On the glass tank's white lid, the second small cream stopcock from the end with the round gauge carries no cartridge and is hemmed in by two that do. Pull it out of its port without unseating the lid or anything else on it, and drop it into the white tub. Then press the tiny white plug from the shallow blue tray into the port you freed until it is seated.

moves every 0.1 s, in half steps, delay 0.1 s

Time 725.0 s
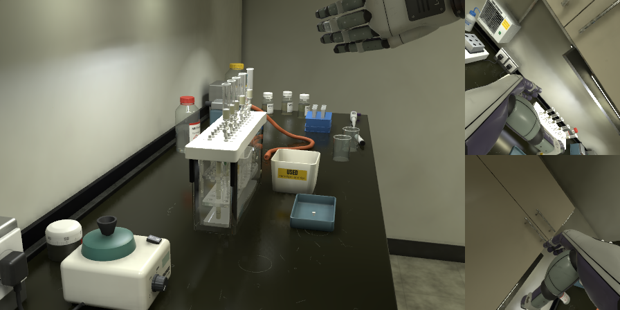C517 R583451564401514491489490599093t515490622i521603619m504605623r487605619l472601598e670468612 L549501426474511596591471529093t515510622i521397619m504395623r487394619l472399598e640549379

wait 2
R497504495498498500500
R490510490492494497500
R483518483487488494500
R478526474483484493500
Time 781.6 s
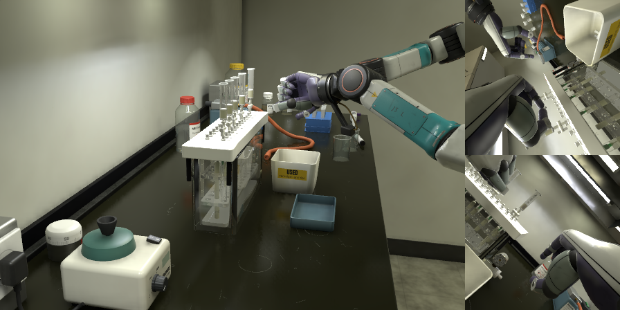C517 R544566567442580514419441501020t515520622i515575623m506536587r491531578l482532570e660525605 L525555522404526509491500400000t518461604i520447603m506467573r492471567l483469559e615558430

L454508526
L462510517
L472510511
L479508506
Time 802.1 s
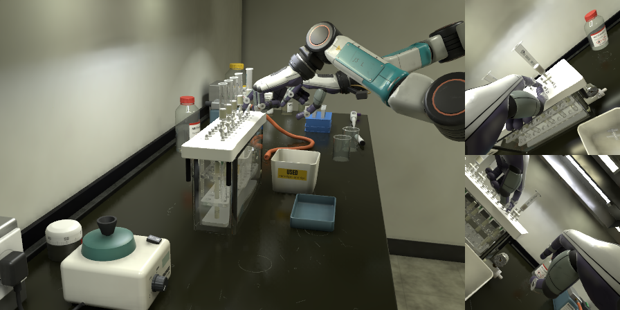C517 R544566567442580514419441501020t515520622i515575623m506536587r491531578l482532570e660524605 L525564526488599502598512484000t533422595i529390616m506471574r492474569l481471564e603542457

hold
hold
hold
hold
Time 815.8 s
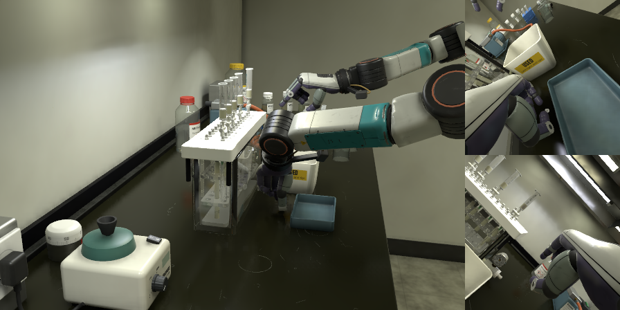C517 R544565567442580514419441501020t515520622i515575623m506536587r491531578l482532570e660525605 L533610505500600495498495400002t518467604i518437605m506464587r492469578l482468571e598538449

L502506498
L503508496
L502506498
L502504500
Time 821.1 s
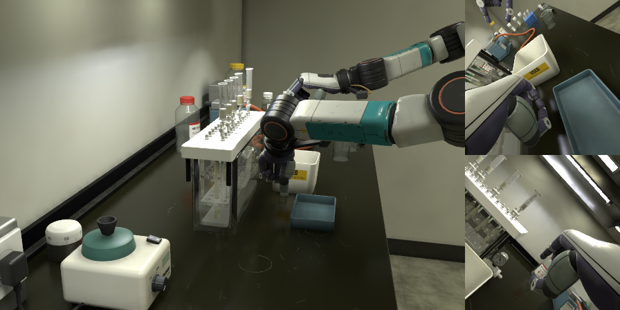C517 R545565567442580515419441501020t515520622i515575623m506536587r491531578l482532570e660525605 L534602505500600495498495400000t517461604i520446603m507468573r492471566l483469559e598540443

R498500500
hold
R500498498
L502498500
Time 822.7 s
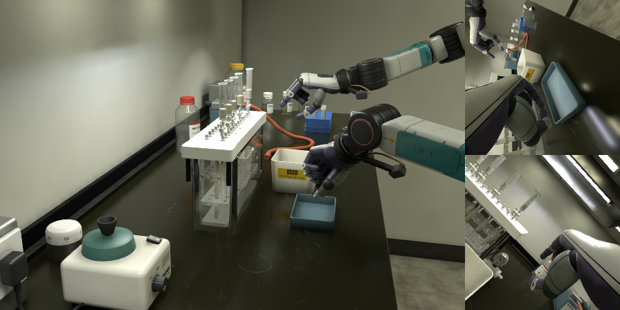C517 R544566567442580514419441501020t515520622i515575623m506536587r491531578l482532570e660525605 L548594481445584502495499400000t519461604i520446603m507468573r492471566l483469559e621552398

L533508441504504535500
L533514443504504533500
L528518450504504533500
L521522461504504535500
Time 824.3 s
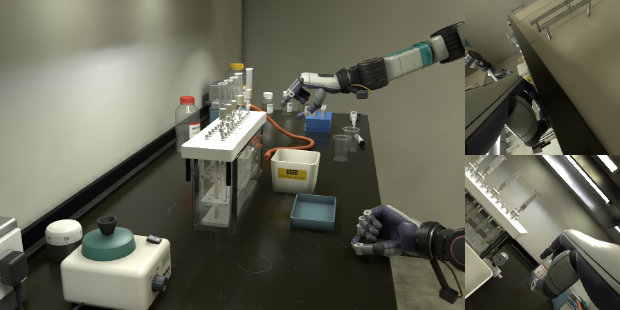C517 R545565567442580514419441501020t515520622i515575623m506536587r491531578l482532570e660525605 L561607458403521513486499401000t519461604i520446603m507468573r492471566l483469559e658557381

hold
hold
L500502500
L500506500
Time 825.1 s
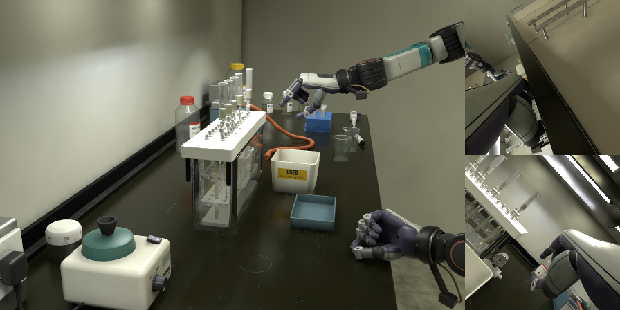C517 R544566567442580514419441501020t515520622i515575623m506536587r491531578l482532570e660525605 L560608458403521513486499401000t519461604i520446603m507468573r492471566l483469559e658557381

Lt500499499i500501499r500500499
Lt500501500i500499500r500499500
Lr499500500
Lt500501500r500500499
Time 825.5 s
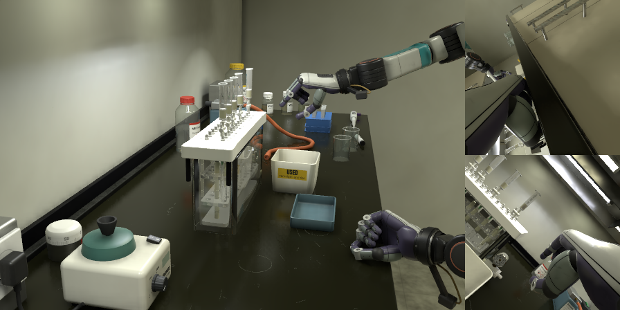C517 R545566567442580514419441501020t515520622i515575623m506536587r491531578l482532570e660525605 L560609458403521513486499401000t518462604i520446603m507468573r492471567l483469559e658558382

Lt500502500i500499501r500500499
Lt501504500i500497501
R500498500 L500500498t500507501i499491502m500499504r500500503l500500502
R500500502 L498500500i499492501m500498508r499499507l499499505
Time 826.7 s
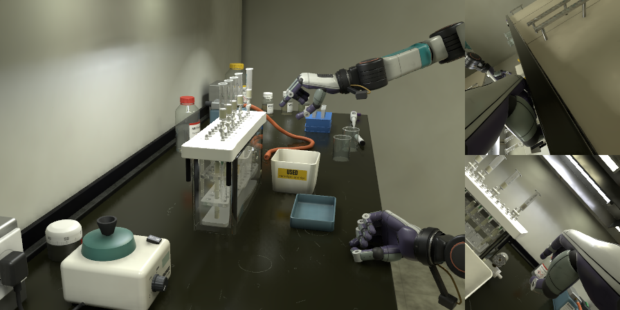C517 R544565567442580514419441501020t515520622i515575623m506536587r491531578l482532570e660525605 L560609458403521513486499401002t518468604i518437605m507464586r491468578l482467570e658557381

Ll500500501
hold
hold
hold
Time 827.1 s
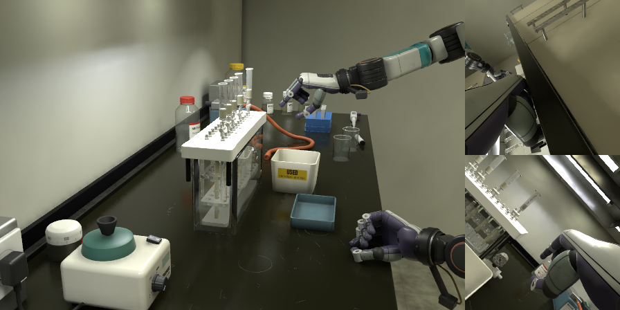C517 R544565567442580514419441501020t515520622i515575623m506536587r491531578l482532570e660525605 L560609457403521513486499401002t518467604i518437605m507464586r491468578l482468570e658557381

R500500500
hold
hold
hold
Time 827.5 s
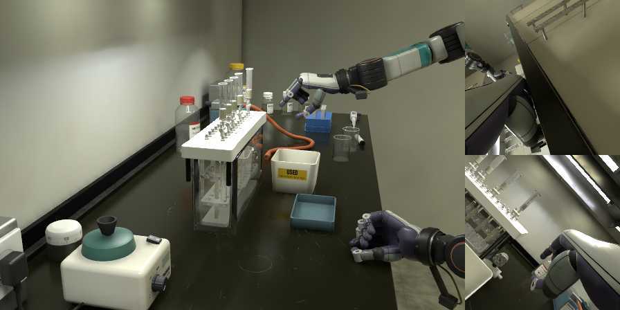C517 R544566567442580514419441501020t515520622i515575623m506536587r491531578l482532570e660525605 L560609457403521513486499401002t518467604i518437605m507464586r491468578l482468570e658557381

hold
hold
L502498500
R500500500
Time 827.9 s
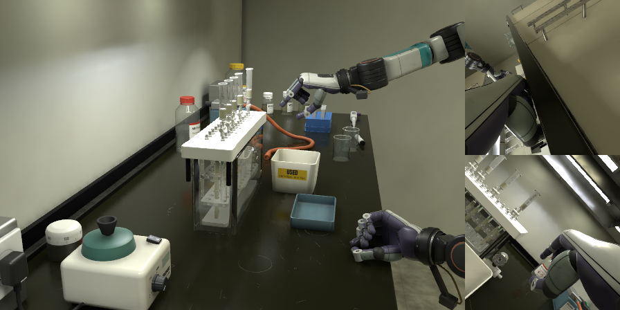C517 R545565567442580515419441501020t515520622i515575623m506536587r491531578l482532570e660525605 L561609458403521513486499401002t518467604i518437605m507464586r491468578l482468570e658557381

R498500500
L500496500
L502486500
L502478500500500498500
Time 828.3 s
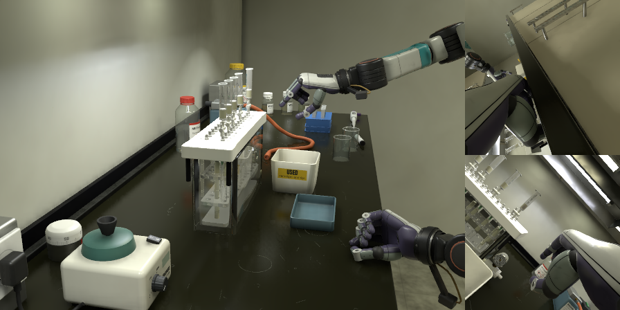C517 R544566567442580514419441501020t515520622i515575623m506536587r491531578l482532570e660525605 L560608458403521513486499401002t518467604i518437605m507464586r491468578l482468570e658557382

L500484500499502486500
L500490500497504475500
L498494502496504469500
L500496502494504466500
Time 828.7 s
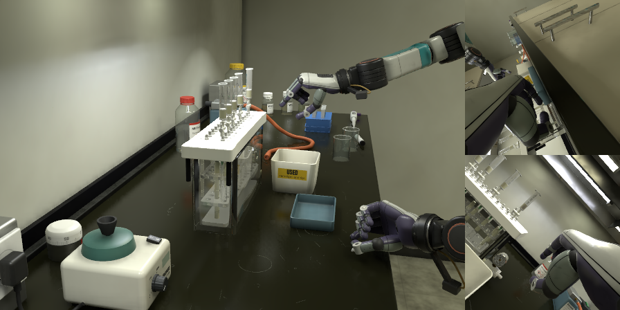C517 R544566567442580514419441501020t515520622i515575623m506536587r491531578l482532570e660525605 L560606458408537514484500401002t518467604i518437605m507464586r491468578l482468570e652551376

L500494502494504466500
L500494500494506464500
L500496500494506464500
L498498498492504464500e420428493
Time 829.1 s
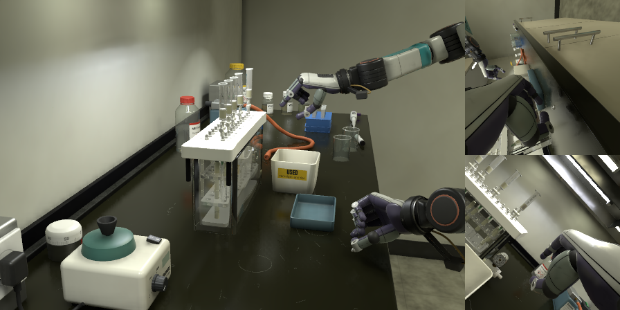C517 R545566567442580514419441501020t515520622i515575623m506536587r491531578l482532570e660525605 L561606458420557515481500402002t518467604i518437605m507464586r491468578l482468570e640541372

L498498500492502464500
L498498500494502466500
L498500498492502466500e438444515
L498502500492500464500
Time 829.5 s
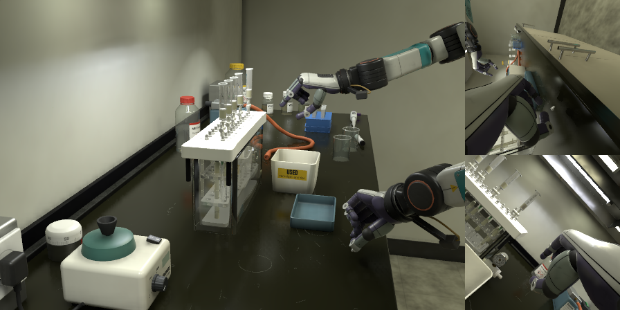C517 R545566567442580514419441501020t515520622i515575623m506536587r491531578l482532570e660525605 L561606458437577513480500402002t518467604i518437605m507464586r491468578l482468570e624526372

L501502504492500464500
L502500502492500464500
R500498500 L500500502494500464500
R498500502 L495502503494500468500e473500524
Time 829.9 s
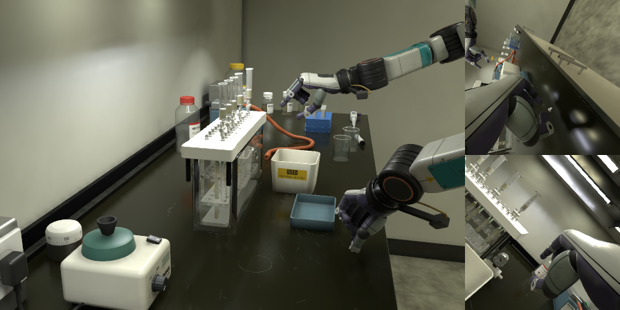C517 R545565567442580514419441501020t515520622i515575623m506536587r491531578l482532570e660525605 L562608457461592508479499402002t518467604i518437605m507464586r491468578l482468570e616521375

L495502503495500473500
L498502502495500473500
L500502502495500475500
L500500500496500479500
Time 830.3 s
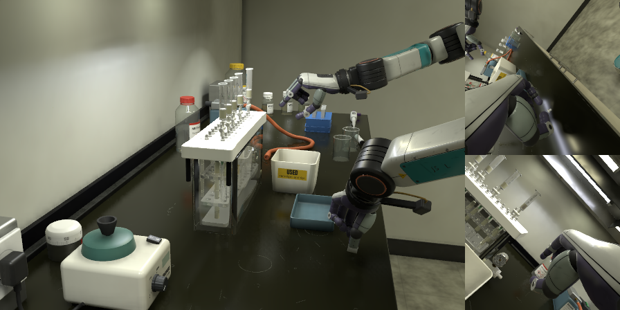C517 R544566567442580514419441501020t515520622i515575623m506536587r491531578l482532570e660525605 L561608458481598504479500402002t518467604i518437605m507464586r491468578l482468570e611522381

L500500498497498483500
L500502498496498487500
L500502500496500489500
L500500500498500491500
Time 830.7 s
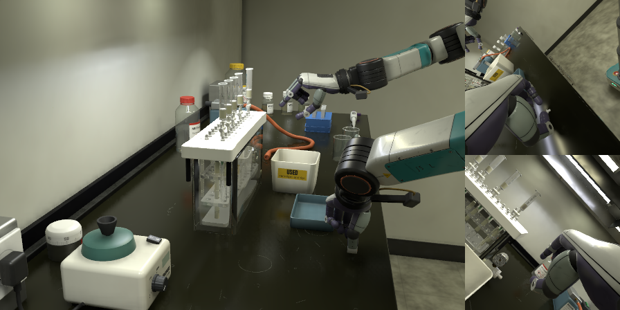C517 R544566567442580514419441501020t515520622i515575623m506536587r491531578l482532570e660525605 L562609458494600501480500402002t518467604i518437605m507464586r491468578l482468570e608523384

L500500500499500496500
L500500500
hold
hold
hold
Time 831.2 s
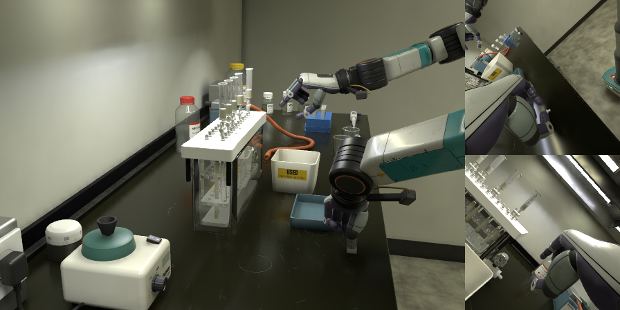C517 R544566567442580514419441501020t515520622i515575623m506536587r491531578l482532570e660525605 L562609458497600500480500402002t518467604i518437605m507464586r491468578l482468570e607524386

hold
hold
L500500498
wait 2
L502500500
L502504500500502500500
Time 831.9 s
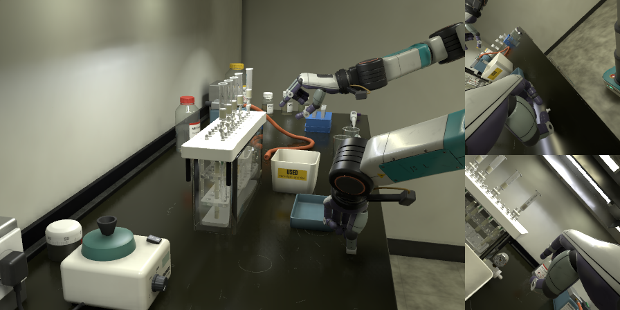C517 R544566567442580514419441501020t515520622i515575623m506536587r491531578l482532570e660525605 L561609458497600500480500402002t518467604i518437605m507464586r491468578l482468570e607524386

L504508501500506500500
L504508501
R500500500e498492502 L500506500500504500500
R498500500 L498504498
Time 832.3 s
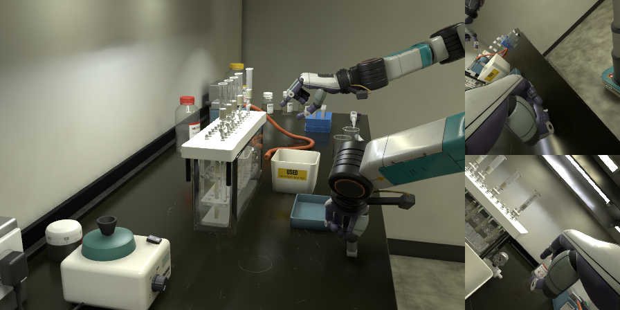C517 R545566567442580514419441501020t515520622i515575623m506536587r491531578l482532570e660525605 L562611458497600500477500403002t518467604i518437605m507464586r491468578l482468570e607525387

L500504498500502500500
hold
hold
hold
hold
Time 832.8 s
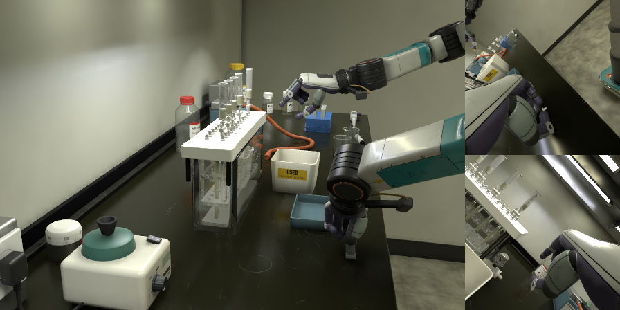C517 R544566567442580514419441501020t515520622i515575623m506536587r491531578l482532570e660524605 L562612458497600500475500403002t518467604i518437605m507464586r491468578l482468570e607525388

Lt500499500i500502500
Lt500495500i501505499
hold
Li501505499
Li501505499
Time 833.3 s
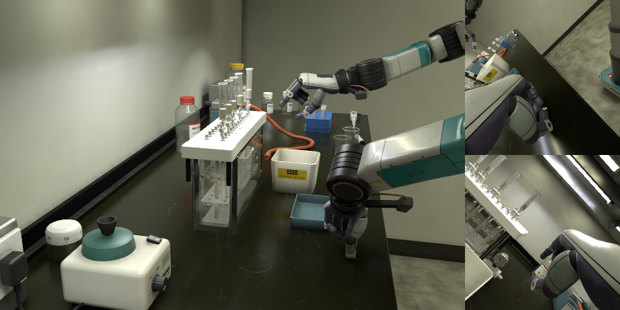C517 R544566567442580514419441501020t515520622i515575623m506536587r491531578l482532570e660524605 L562612458497600500475500403000t518463604i519441604m507464586r491468578l482468570e607525388

Lt500499500
Lt500498500i500504499
Lt500497500i500501500
Lt500500499i500501499
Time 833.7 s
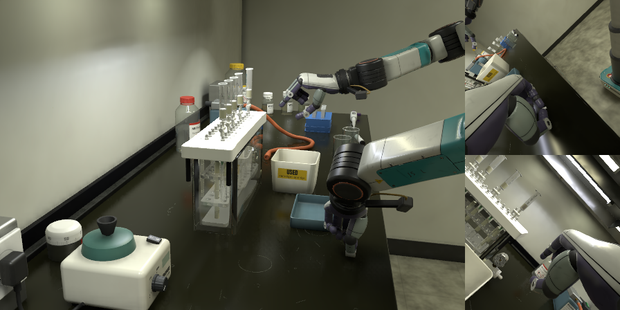C517 R544566567442580514419441501020t515520622i515575623m506536587r491531578l482532570e660524605 L562612458497600500475500403000t517462605i520446603m507464586r491468578l482468570e607525388

Lt501498497i501503498m500501497r500501496l501501497
Lm500502496l502501496
Lt500497498i500504498m500502496r500501496
Li500504498m500502496r500501496l502501496
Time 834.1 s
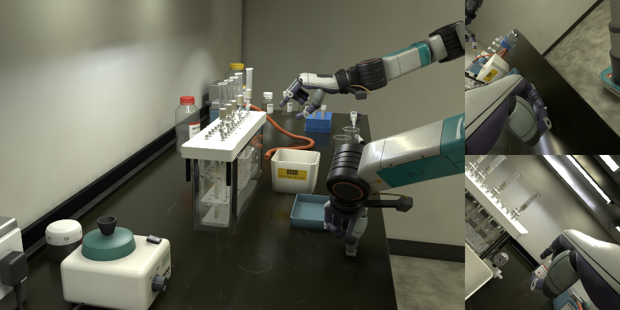C517 R544566567442580514419441501020t515520622i515575623m506536587r491531578l482532570e660524605 L562612458497600500475500403000t518461603i520446602m507466583r492469575l483469567e607525388

Lm500502496r500501496l501501496
R504498501 Lm500501496r500501496l501501496
L502500502t501496498m500501496r500501496l501500497
L500500502t500497499i500502499m500501496r500501496
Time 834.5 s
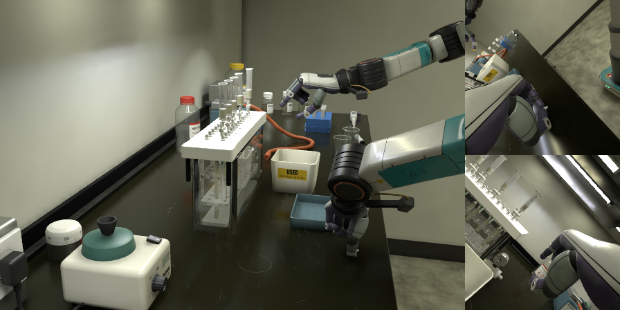C517 R544566567442580514419441501020t515520622i515575623m506536587r491531578l482532570e660524605 L562612457497600501475500403000t517461604i520447602m507467578r492470571l483470562e607525387

Lt500498499i500501499m500500498r500500496l500499499
R502498500 Lm500499500r500500498l500499501
Lt500498499i500502499l500499502
Lm500499502r500499500l500500503
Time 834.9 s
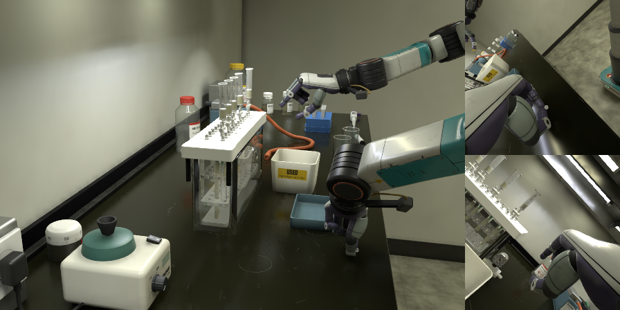C517 R545566567442580514419441501020t515520622i515575623m506536587r491531578l482532570e660524605 L562612458497600500475500403000t517460603i520448602m507467576r492471569l483469561e607525388

R500498498 L500496498
L500494498
L500490500t500498499
L502486500t500497499i500502499r500500499
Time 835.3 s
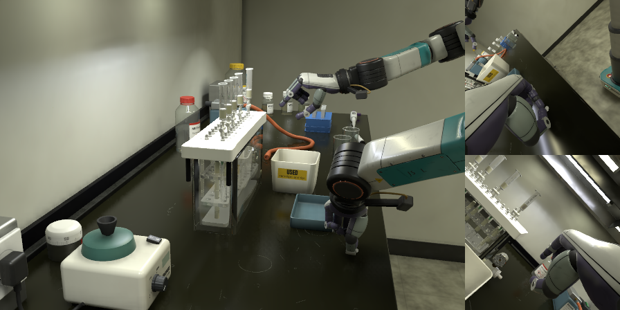C517 R544565567442580514419441501020t515520622i515575623m506536587r491531578l482532570e660524605 L562611458497600500475500403000t517460603i520448602m507467578r492470570l483469562e607525387

L500484500m500500499r500501498l501500500
L500482500t501497498i501503498m500500498r500501497l501500499
L500480500t501497498m500500497r499501496l501500498
L500480500m500500497
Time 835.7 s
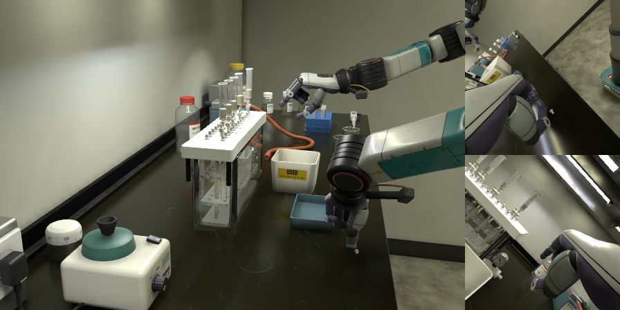C517 R544565567442580514419441501020t515520622i515575623m506536587r491531578l482532570e660524605 L562607458497600501475500403000t517460603i520449602m507467576r492471568l483470561e607523386

L502486500t500498499i500501499m500500499r499500498l501499500e496488497
L502494500m500500501r500499500l501499502
Lm500500503r500500501l501499503
Lr500500501
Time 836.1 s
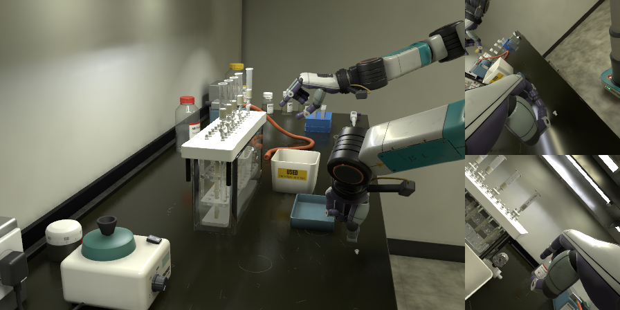C517 R544565567442580514419441501020t515520622i515575623m506536587r491531578l482532570e660524605 L562605458497600500475500403000t517459603i520448602m507467575r492470568l483469561e607521385

Lr500500501l501500502
Lm500500501l501500502
Lt500499499
R502498500 L502498498500502500500i500501499
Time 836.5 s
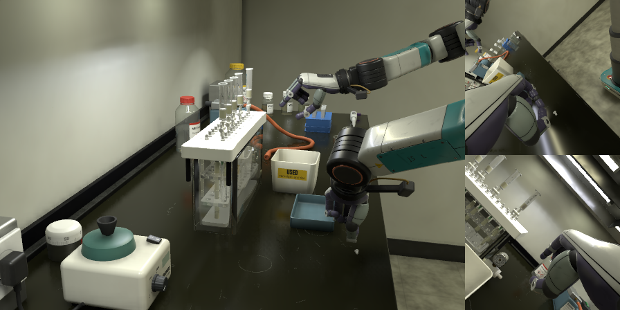C517 R545566567442580515419441501020t515520622i515575623m506536587r491531578l482532570e660524605 L562605458497600500475500403000t517460603i520448602m507467577r492470570l483469563e606521385

L500500500502510500500t500502500i499497501m500499503r499500502l500500502
R498500500 L500502498502518500500t500505501i498492503m499498507r499499503l500499504
L502502498502524502500t500507501i498490503m499499503l500499505
R500498498 L504500499501528504500i499492502m500499503r500499503l500498504
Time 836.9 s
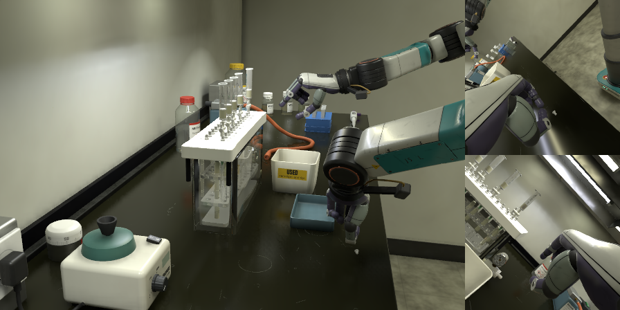C517 R544566567442580514419441501020t515520622i515575623m506536587r491531578l482532570e660524605 L562606458497600502466501406000t517463604i519443603m507466582r491470573l482469565e606522387

L504500499504532503500m500499503r500499503l500499502
L502502498504536503500l500499502
R502500502 L504502499504536503500m500499503r500500502l500499502
L504500501501536504500
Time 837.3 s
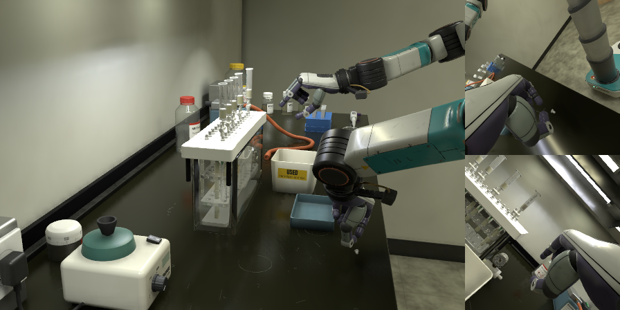C517 R544565567442580514419441501020t515520622i515575623m506536587r491531578l482532570e660524605 L563606457495600506443502418001t517467604i518437605m506464585r491468576l482468568e604524390

L502500498501536504500r500500501e483498523
L502502498504536503500
L504504499504536503500
L504502499501536504500
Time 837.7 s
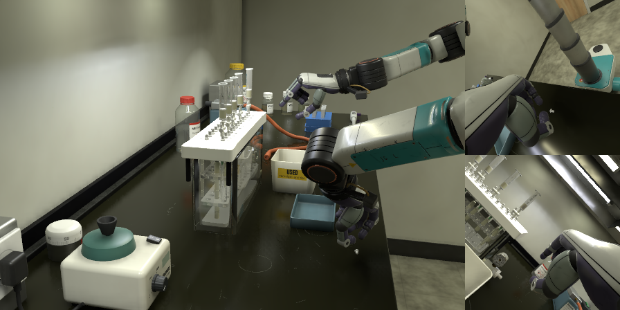C517 R544566567442580514419441501020t515520622i515575623m506536587r491531578l482532570e660524605 L563607457494599510423502437002t517467604i518437605m507464587r491469578l481467569e601524395

L502502498501534504500
L502502500504534503500
L502504498504534501500
L502504498504534501500
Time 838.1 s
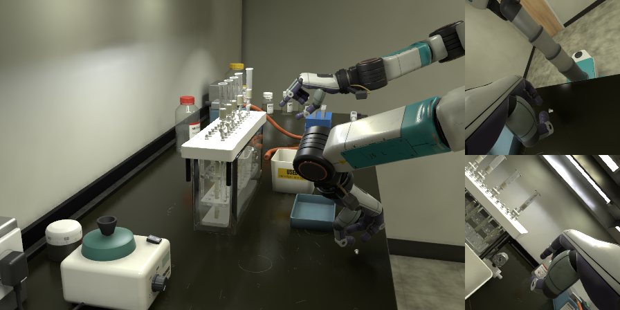C517 R544566567442580514419441501020t515520622i515575623m506536587r491531578l482532570e660524605 L564607457495599514409501460002t517467604i518437605m507464587r491469578l481467569e599525400

L500504498502530500500e487498524
L500504500502528500500
L502504500502524502500
L502504500502522502500
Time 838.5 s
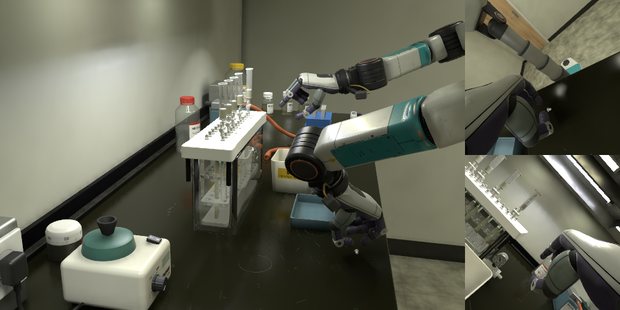C517 R544566567442580514419441501020t515520622i515575623m506536587r491531578l482532570e660524605 L564608457498599517402501482002t517467604i518437605m507464587r491469578l481467569e596526405

L502502498502518500500
L500502498502516500500
R500500502 L500502502502512500500
L500500502502510500500
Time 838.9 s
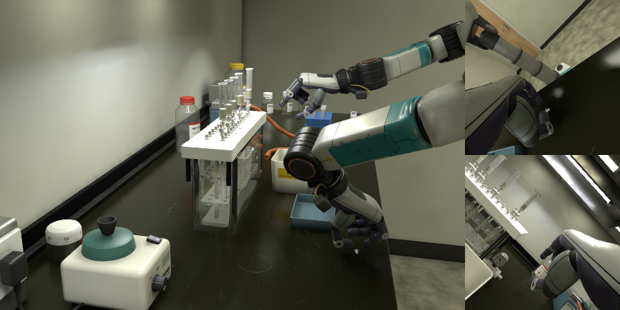C517 R544566567442580514419441501020t515520622i515575623m506536587r491531578l482532570e660524605 L564609457500598519400500496002t517467604i518437605m507464587r491469578l481467569e596526408

hold
hold
hold
L502504498500500500500
L503508496500502500500
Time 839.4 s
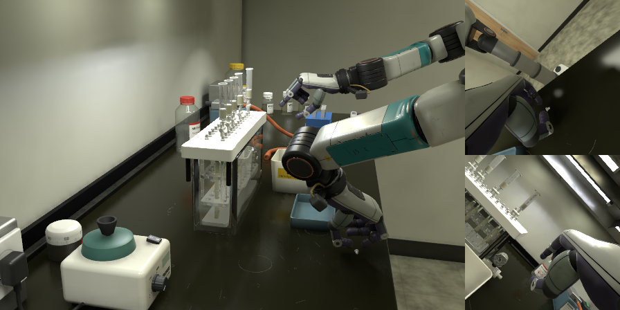C517 R544566567442580514419441501020t515520622i515575623m506536587r491531578l482532570e660524605 L564609457500598519400500499002t517467604i518437605m507464587r491469578l481467569e595526409

L502510498502504500500
L502508498
L502506498502502500500
L500504500
